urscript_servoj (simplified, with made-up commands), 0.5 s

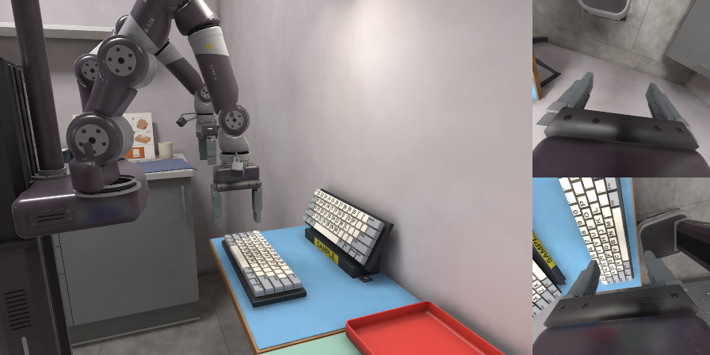R joints 19 25 -3 141 0 17 -101, 318 -276 110, 0 0 -100, -99 13 0, 79. L joints -2 -2 35 104 0 43 2, 382 178 177, 0 0 -100, 0 100 0, 94. Torso joints 700. Base. Camera 67 -954 369, 42 88 -22, 90 -44 -2
right: servoj([0.3264, 0.4332, -0.0588, 2.4668, 0.0026, 0.2967, -1.7674])
right: rq_move(39)
left: servoj([-0.0340, -0.0272, 0.6084, 1.8128, -0.0011, 0.7490, 0.0347])
left: rq_move(0)
set_torso([0.700])
set_base([0.000, 0.000, 0.0000])

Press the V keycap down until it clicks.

right: servoj([0.3536, 0.2429, -0.1025, 2.5618, 0.0018, 0.4375, -1.7938])
right: rq_move(0)
left: servoj([-0.0342, -0.0255, 0.6086, 1.8111, -0.0010, 0.7487, 0.0348])
